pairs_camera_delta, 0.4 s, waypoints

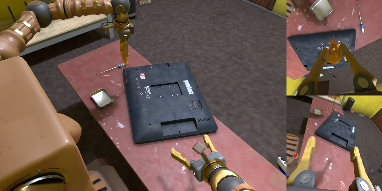R 148 160 700, -28 -30 91, 92 -34 17, 100. L -84 -200 1002, 1 67 74, -31 -70 64, 31. Camera 846, -1 -68 -74

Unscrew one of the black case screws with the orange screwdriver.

R: position x=+0 y=+0 z=+0 rotation rx=-0.1 ry=+0.0 rz=+0.0 | L: position x=-3 y=+4 z=+2 rotation rx=-0.9 ry=-34.8 rz=-38.3 grip=-9
